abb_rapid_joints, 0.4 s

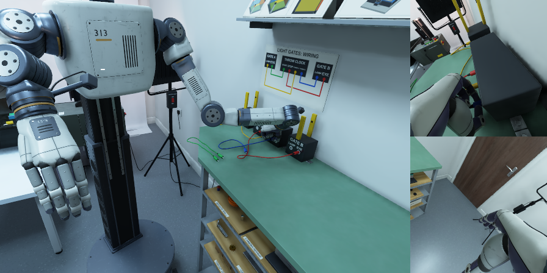R joints 40 65 -41 136 -135 84 -122, 455 -255 261, 0 0 -100, 100 0 0, 96, tips 15 -12 123, 21 106 124, 4 106 125, -13 107 122, -28 104 102. L joints 26 15 46 66 -49 -105 123, 338 636 31, 1 25 -97, 99 -11 -2, 0, tips 16 -36 106, 19 -56 108, 7 -45 63, -10 -43 56, -22 -42 51. Torso joints 843. Base. Camera 860 -307 546, -65 61 -45, 67 74 5
T_ROB_R: MoveAbsJ [39.6,65.2,-41.5,135.6,-134.5,84.4,-122.1], vmax, fine, tool0;
T_ROB_R: g_MoveTo 96.0;
T_ROB_R: Set_thumb [14.9,-12.0,123.1];
T_ROB_R: Set_index [21.1,105.6,124.2];
T_ROB_R: Set_middle [3.9,106.3,125.3];
T_ROB_R: Set_ring [-12.6,106.7,121.6];
T_ROB_R: Set_little [-28.2,104.4,102.2];
T_ROB_L: MoveAbsJ [25.9,15.0,46.4,66.0,-48.7,-104.9,123.4], vmax, fine, tool0;
T_ROB_L: g_MoveTo 0.4;
T_ROB_L: Set_thumb [15.9,-35.5,105.6];
T_ROB_L: Set_index [18.5,-56.4,107.7];
T_ROB_L: Set_middle [6.6,-45.4,63.1];
T_ROB_L: Set_ring [-10.2,-43.5,55.5];
T_ROB_L: Set_little [-22.1,-42.3,50.5];
Set_torso [842.8];
Set_base [0.0,0.0,0.0];

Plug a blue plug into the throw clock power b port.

T_ROB_R: MoveAbsJ [40.2,64.2,-41.8,135.5,-134.9,85.4,-122.1], vmax, fine, tool0;
T_ROB_L: MoveAbsJ [27.6,17.0,46.7,62.0,-48.6,-103.7,124.5], vmax, fine, tool0;
T_ROB_L: g_MoveTo 0.0;
T_ROB_L: Set_thumb [21.0,-54.0,94.9];
T_ROB_L: Set_index [22.5,-38.7,95.9];
T_ROB_L: Set_middle [6.6,-45.4,63.2];
T_ROB_L: Set_ring [-10.3,-43.7,55.2];
T_ROB_L: Set_little [-21.6,-41.9,51.0];
Set_base [0.1,0.1,0.0];
